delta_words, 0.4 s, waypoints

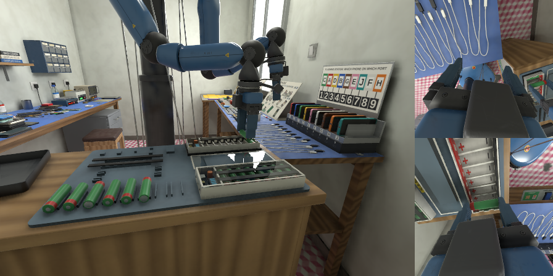R 124 177 580, 0 100 0, -21 0 98, 64. L 290 94 804, 12 99 -9, -33 -4 -94, 94. Base. Camera 1102, 0 33 94, 100 -1 0

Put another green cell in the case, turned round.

R down 16 away 1 tipaway 1 cw 1 close 14 L right 0 B500500500
